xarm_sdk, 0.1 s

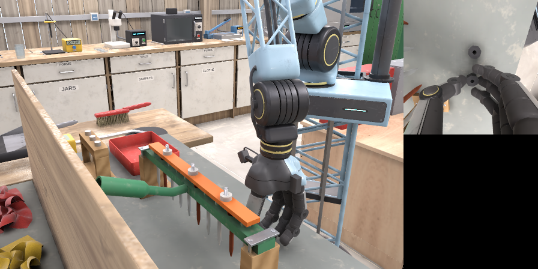R 578 19 37, 0 0 -100, -82 57 0, 22, tips 0 -21 176, 30 11 176, 0 25 179, -30 12 176. Camera 1210 144 495, -85 -38 -36, -40 92 -1
arm.set_servo_cartesian([577.7, 18.6, 36.8, 179.8, 0.1, -124.7])
arm.set_gripper_position(125)
arm.move_thumb(0.0, -21.0, 175.8)
arm.move_index(30.3, 10.9, 175.7)
arm.move_middle(0.0, 24.7, 179.4)
arm.move_ring(-30.3, 12.0, 176.0)

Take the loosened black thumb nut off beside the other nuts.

arm.set_servo_cartesian([577.8, 18.7, 23.7, 180.1, 0.2, -124.6])
arm.set_gripper_position(41)
arm.move_thumb(0.0, -11.7, 172.9)
arm.move_index(30.3, 11.0, 175.6)
arm.move_middle(0.0, 8.9, 174.3)
arm.move_ring(-30.3, 11.5, 176.0)
